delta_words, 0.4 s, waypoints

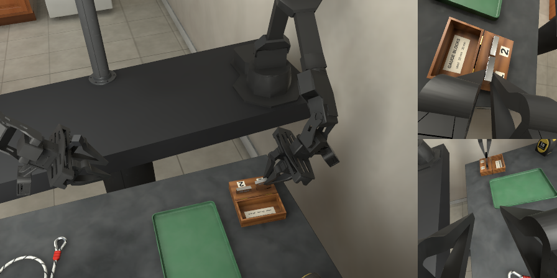R -240 597 610, 70 68 21, 30 -1 -95, 40. L 113 717 682, -52 85 -3, -21 -9 97, 8. Camera 766, -2 65 76, 100 4 0

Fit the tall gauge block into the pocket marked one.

R right 0 close 1 L down 4 away 3 tipnear 4 tipleft 5 close 4
